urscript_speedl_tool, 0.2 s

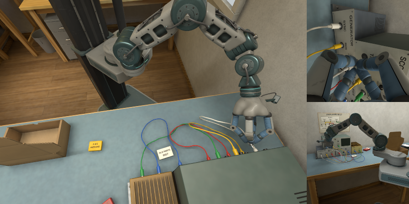R 347 507 153, 12 64 -76, -62 -54 -56, 7, tips 0 -17 155, 9 0 151, 0 9 151, -16 0 155. Base. Camera 664, -1 85 53, 100 1 0

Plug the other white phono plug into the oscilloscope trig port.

speedl(in_tool([0.002, 0.003, 0.009, 0.00, 0.00, 0.00]), a=5)
rq_move(255)
set_thumb([0.000, -0.043, 0.030])
set_index([0.063, 0.000, 0.048])
set_middle([0.000, 0.063, 0.048])
set_ring([-0.063, 0.000, 0.053])
set_base([0.000, 0.000, 0.00])
